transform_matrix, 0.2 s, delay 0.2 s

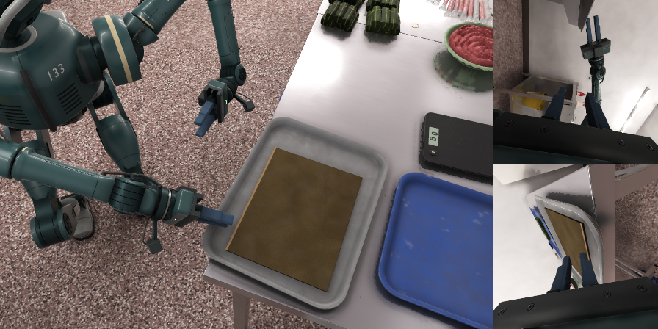R 573 289 47, 40 80 -45, -37 -30 -88, 17. L 293 339 24, 68 -73 2, -2 1 100, 35. Camera 943 154 833, -51 25 -83, 42 91 2
right matrix: 0.837 -0.372 0.400 0.573 -0.518 -0.304 0.800 0.289 -0.176 -0.877 -0.447 0.047; gripper: 0.017
left matrix: 0.733 -0.019 0.680 0.293 0.680 0.006 -0.733 0.339 0.010 1.000 0.017 0.024; gripper: 0.035

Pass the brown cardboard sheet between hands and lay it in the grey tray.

right matrix: 0.838 -0.372 0.400 0.548 -0.517 -0.304 0.800 0.238 -0.177 -0.877 -0.447 0.099
left matrix: 0.733 -0.019 0.680 0.293 0.680 0.005 -0.733 0.339 0.010 1.000 0.017 0.024
